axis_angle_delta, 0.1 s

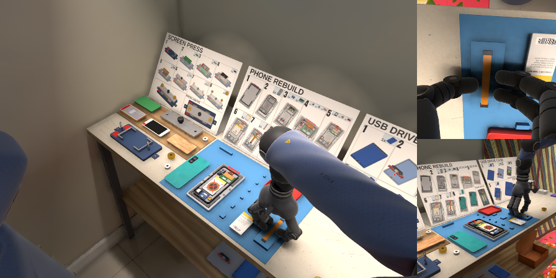R 660 -193 14, 0 0 -100, -5 100 0, 23, tips 0 -23 159, 15 22 160, -15 22 160. Camera 146 -472 860, 51 55 -66, 72 -69 -1

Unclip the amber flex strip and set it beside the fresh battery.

position: 0.0 0.0 1.5; gripper: 3.7; thumb: 0.0 -0.6 0.0; index: 0.0 0.6 0.0; middle: 0.0 0.6 0.0
